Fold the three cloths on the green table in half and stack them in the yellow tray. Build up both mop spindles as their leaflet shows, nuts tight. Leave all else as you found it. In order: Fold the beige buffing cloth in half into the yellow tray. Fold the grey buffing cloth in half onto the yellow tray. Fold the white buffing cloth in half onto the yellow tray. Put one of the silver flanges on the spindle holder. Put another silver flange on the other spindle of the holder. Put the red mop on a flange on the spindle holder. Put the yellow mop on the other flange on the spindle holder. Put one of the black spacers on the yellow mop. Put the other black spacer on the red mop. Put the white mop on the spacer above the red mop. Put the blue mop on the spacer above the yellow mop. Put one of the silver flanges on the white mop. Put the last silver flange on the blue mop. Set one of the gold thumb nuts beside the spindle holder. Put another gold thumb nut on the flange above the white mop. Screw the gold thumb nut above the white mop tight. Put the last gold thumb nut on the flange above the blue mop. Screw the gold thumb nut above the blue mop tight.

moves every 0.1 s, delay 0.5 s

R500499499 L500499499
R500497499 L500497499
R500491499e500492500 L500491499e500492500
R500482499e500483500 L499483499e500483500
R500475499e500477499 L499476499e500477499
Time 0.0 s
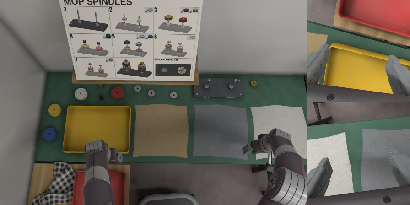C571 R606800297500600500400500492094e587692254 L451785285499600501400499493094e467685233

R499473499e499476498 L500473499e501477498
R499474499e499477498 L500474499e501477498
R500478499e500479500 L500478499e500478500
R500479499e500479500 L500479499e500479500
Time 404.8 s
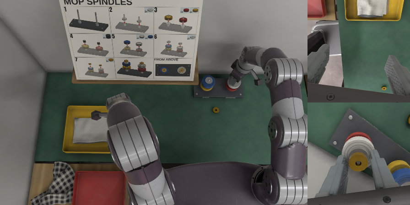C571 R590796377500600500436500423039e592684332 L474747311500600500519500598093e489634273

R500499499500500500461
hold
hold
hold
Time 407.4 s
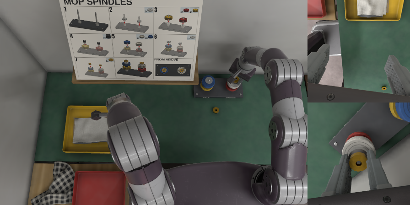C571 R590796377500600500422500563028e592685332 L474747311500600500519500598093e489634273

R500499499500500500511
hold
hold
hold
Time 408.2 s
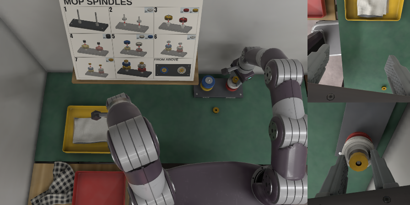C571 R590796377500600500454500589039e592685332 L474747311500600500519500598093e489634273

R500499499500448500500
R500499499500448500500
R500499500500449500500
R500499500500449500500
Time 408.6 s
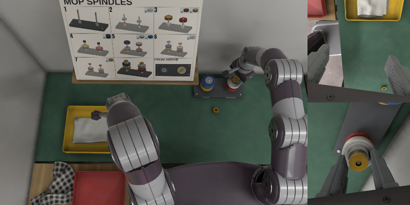C571 R590796377500600500438500578039e592685332 L474747311500600500519500598093e489634273

R500499499500448500500
R500499498500448500500
R501499499499448500500
R501499499499449500500
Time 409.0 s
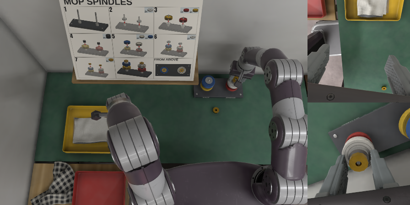C571 R590796377500600500400500506039e592685332 L474747311500600500519500598093e489634273

R500499499500449500500
R500499499500449500500
R500499499500451500500
R500499499500469500500
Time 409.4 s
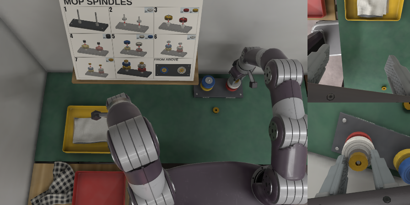C571 R590796377500600500417500444039e592685332 L474747311500600500519500598093e489634273

R500499499500488500500
hold
R500500499500500500461
hold
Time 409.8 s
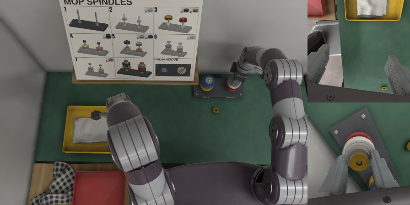C571 R590796377500600500477500403039e592685332 L474747311500600500519500598093e489634273

hold
hold
hold
hold
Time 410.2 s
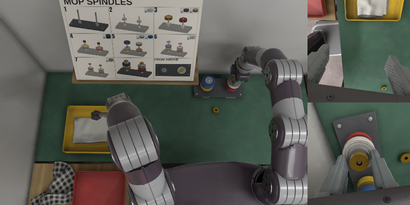C571 R590796377500600500496500400028e592685332 L474747311500600500519500598093e489634273

R500499499501518500500
R500499499501537500500
R500499499501545500500
R500499499501545500500
R500499499501545500500
R500499499501545500500
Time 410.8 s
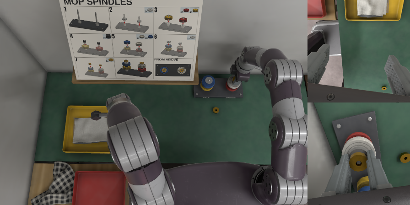C571 R590796377500600500493500400028e592685332 L474747311500600500519500598093e489634273

R500499499500545500500
R500499499500545500500
R500499499500545500500
R500499499500545499500
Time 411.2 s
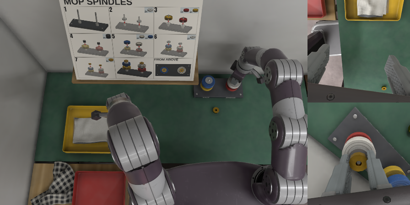C571 R590796377500600500429500429028e592685332 L474747311500600500519500598093e489634273

R500499499500545499500
R500499499501545500500
R500499499501545500500
R500499499500545500500
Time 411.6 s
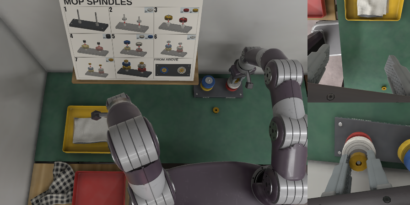C571 R590796377500600500402500479028e592685332 L474747311500600500519500598093e489633273

R500499499500545500500
R500499499500542500500
R500499499500527500500
R500499499500511500500
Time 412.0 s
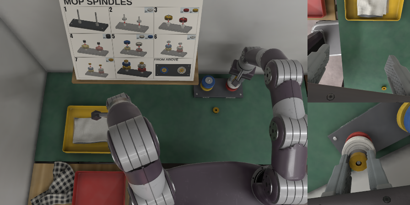C571 R590796377500600500410500543028e592685331 L474747311500600500519500598093e489634273

hold
hold
R500499499500499500511
hold
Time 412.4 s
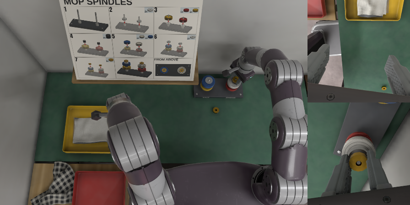C571 R590796377500600500451500587028e592685331 L474747311500600500519500598093e489634273

hold
hold
R500499499500497500500
R500499499500480500500
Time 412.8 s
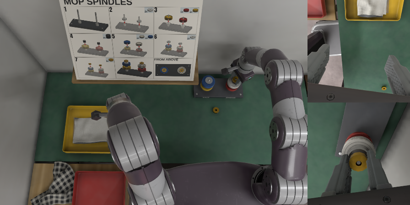C571 R590796377500600500455500589028e592685331 L474747311500600500519500598093e489634273

R500499499500461500500
R500499499500450500500
R500499499500448500500
R500499499500448500500
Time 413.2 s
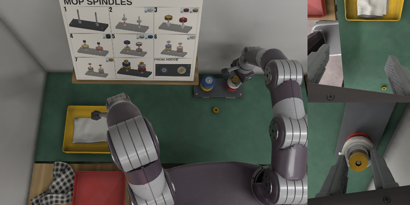C571 R590796377500600500454500589039e592685331 L474747311500600500519500598093e489634273

R500499499500449500500e500499503 Le500500500
R500499499500449500500
R500499499500448500500
R500500499500448500500
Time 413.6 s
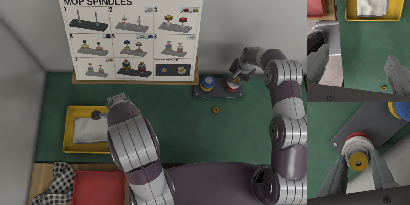C571 R590796377500600500409500542039e592685331 L474747311500600500519500598093e489634273

R500499499500449500500
R500499499500448500500
R501499499500448500500
R501499499500448500500
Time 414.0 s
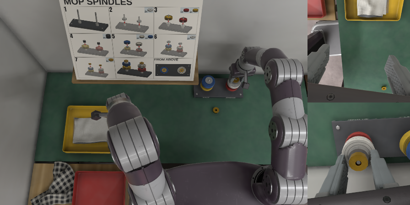C571 R590796377500600500402500478039e592684332 L474747311500600500519500598093e489634273

R500499499500452500500
R500499500500469500500
hold
R500499499
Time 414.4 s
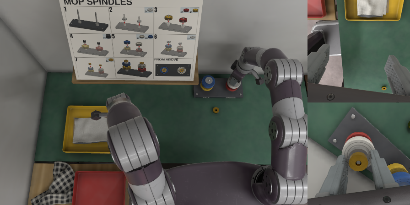C571 R590796377500600500452500412039e592685332 L474747311500600500519500598093e489634273

R500499498500500500461
hold
hold
hold
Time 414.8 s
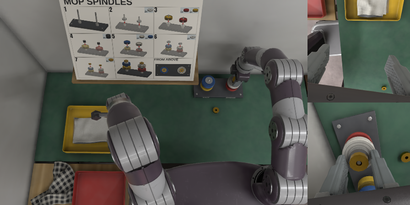C571 R590796377500600500495500400039e592685332 L474747311500600500519500598093e489634273

hold
hold
R500499499500519500500
R500499499500537500500
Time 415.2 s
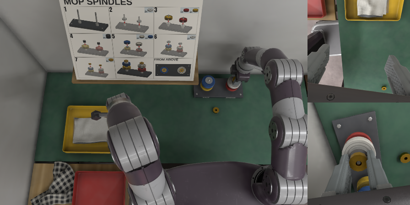C571 R590796377500600500496500400028e592685332 L474747311500600500519500598093e489634273

R500499499500545500500
R500499499500544500500
R500499499500545500500
R500499499500545499500
R500499499500545499500
R500499499501545500500
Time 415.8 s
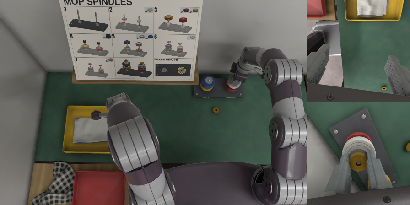C571 R590796377500600500455500411028e592685332 L474747311500600500519500598093e489634273

R500499499501545500500
R500499499501545500500
R500499499500545500500
R500499499500545500500
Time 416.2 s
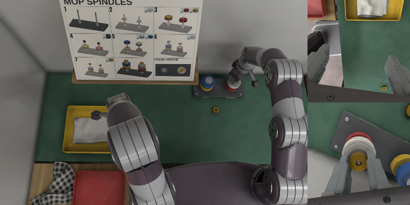C571 R590796377500600500414500449028e592685332 L474747311500600500519500598093e489634273

R500499499500545499500
R500499499500545499500
R500499499500545500500
R500499499500542500500
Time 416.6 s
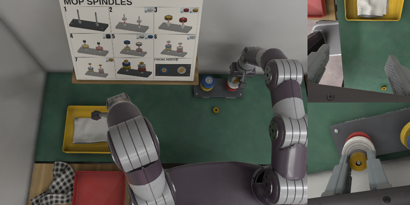C571 R590796377500600500401500512028e592685332 L474747311500600500519500598093e489634273

R500499499500527500500
R500499499500511500500
hold
hold
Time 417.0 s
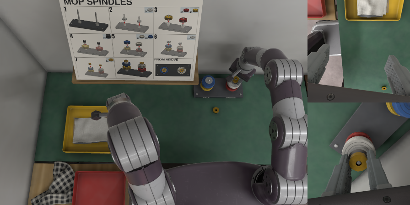C571 R590796377500600500434500575028e592685332 L474747311500600500519500598093e489634273

R500499499500500500511
hold
hold
hold
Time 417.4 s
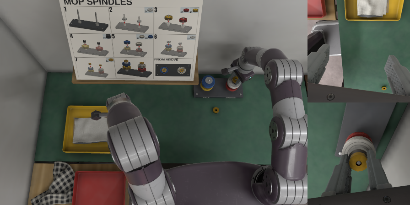C571 R590796377500600500454500589028e592685332 L474747311500600500519500598093e489634273

R500499499500496500500
R500499499500479500500
R500499499500460500500
R500499499500450500500
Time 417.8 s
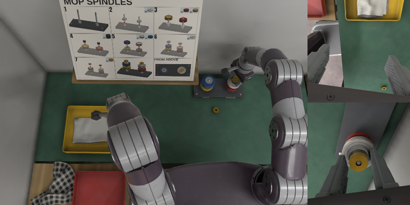C571 R590796377500600500454500589039e592685332 L474747311500600500519500598093e489634273

R500499499500449500500
R500499500500448500500
R500499500500448500500
R500499499500449500500
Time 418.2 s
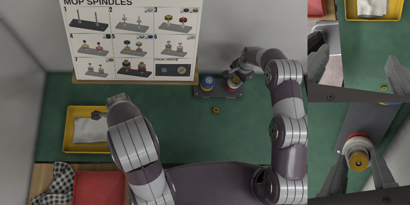C571 R590796377500600500438500578039e592685332 L474747311500600500519500598093e489634273

R500499499500449500500
R500499499500449500500
R500499499500448500500
R501499499500448500500
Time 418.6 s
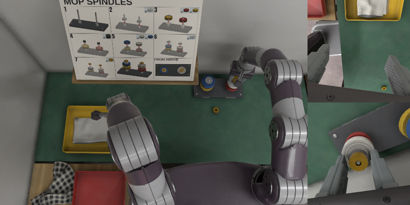C571 R590796377500600500401500515039e592685332 L474747311500600500519500598093e489634273

R501499499500448500500
R500499499500449500500
R500500499500452500500
R500500499500469500500
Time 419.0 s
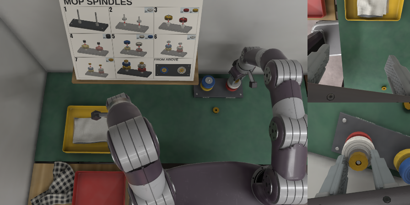C571 R590796377500600500423500437039e592685331 L474747311500600500519500598093e489634273

hold
hold
R500499499500500500461
hold
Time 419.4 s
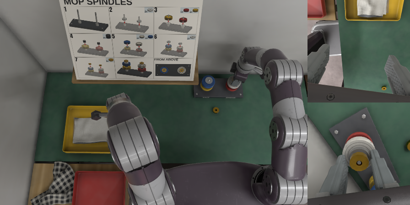C571 R590796377500600500477500403039e592685331 L474747311500600500519500598093e489634273

hold
hold
hold
hold
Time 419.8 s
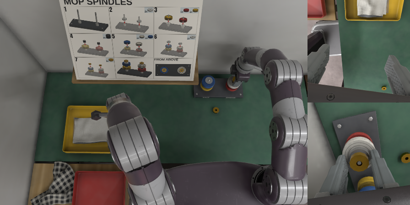C571 R590796377500600500496500400039e592685331 L474747311500600500519500598093e489634273

R500499499500513500500
R500499499500525500500
R500499499500530500500
R500499499500530500500
R500499499500529500500
R500499499500529500500
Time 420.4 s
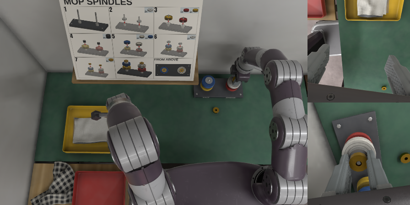C571 R590796377500600500496500400028e592685332 L474747311500600500519500598093e489634273

R500499499500530500500
R500499499500530500500
R500499499500530500500
R500499499500530500500
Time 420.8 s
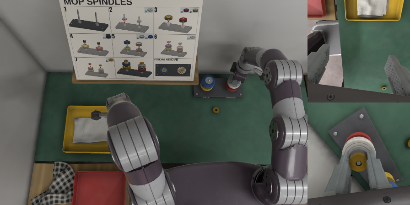C571 R590796377500600500458500409028e592685331 L474747311500600500519500598093e489634273

R500499499500530500500
R500499499500530499500e499498503 Le500500500
R500499499500530499500
R500499499501530500500
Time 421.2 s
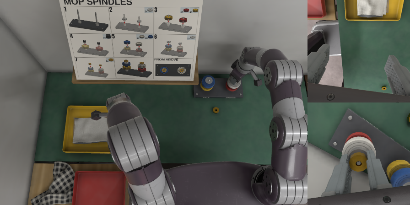C571 R590796377500600500420500440028e592685331 L474747311500600500519500598093e489634273

R500499499501530500500
R500499499500530500500
R500499499500529500500
R500499499500530500500
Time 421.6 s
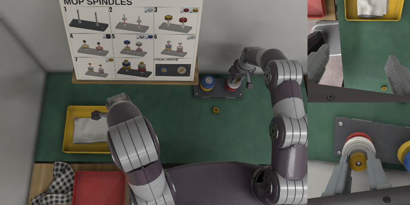C571 R590796377500600500402500479028e592685332 L474747311500600500519500598093e489634273

R500499499500530500500
R500499499500530500500
R500499499500530499500
R500499499500530499500
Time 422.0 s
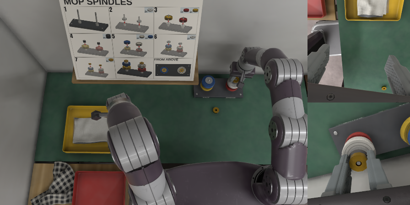C571 R590796377500600500401500517028e592685332 L474747311500600500519500598093e489634273

R500499499500530500500
R500499499500528500500
R500499499500518500500
hold
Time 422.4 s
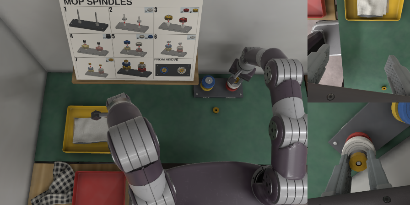C571 R590796377500600500418500557028e592685332 L474747311500600500519500598093e489634273

hold
hold
R500499499500500500511
hold
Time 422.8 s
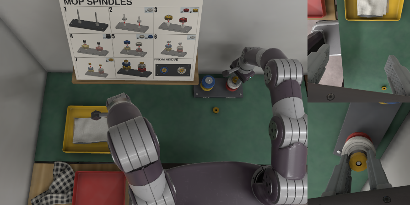C571 R590796377500600500449500586028e592685332 L474747311500600500519500598093e489634273

hold
hold
R500499499500488500500
R500499499500469500500
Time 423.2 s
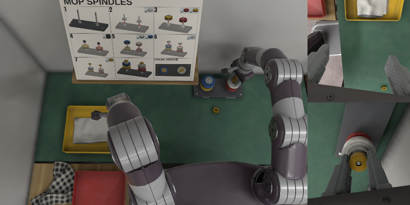C571 R590796377500600500454500589028e592685332 L474747311500600500519500598093e489634273

R500499499500454500500
R500499499500449500500
R500499499500448500500
R500499499500448500500
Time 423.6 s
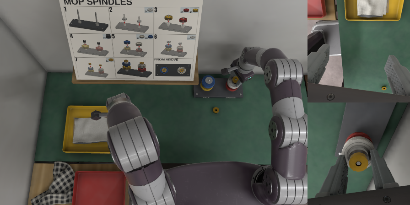C571 R590796377500600500453500588039e592685332 L474747311500600500519500598093e489634273

R500499499500449500500
R500499499500449500500
R500499499500449500500
R500499499500449500500
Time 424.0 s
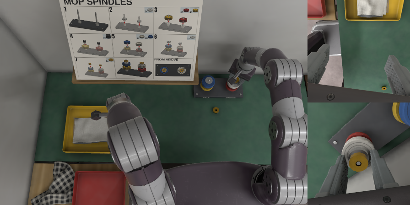C571 R590796377500600500409500542039e592685332 L474747311500600500519500598093e489634273

R501499499499448500500
R501499499499448500500
R500499499500449500500
R500499499500449500500
